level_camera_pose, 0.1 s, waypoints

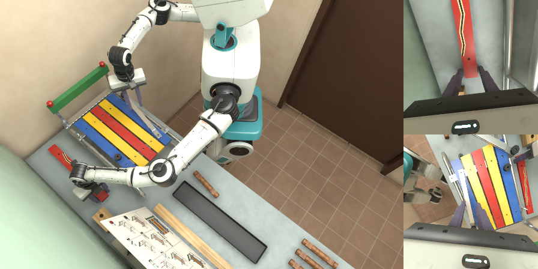R -260 1010 682, 3 100 -8, -94 0 -34, 32. L -412 1238 367, 0 100 0, 64 0 77, 50. Base. Camera 1255, 1 88 47, 100 -2 0
R435753420503600492406500466032 L397809342500600500564500577050 B500500500

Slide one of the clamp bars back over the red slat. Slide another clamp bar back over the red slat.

R437755420502600494408500460032 L397806342500600500564500577050
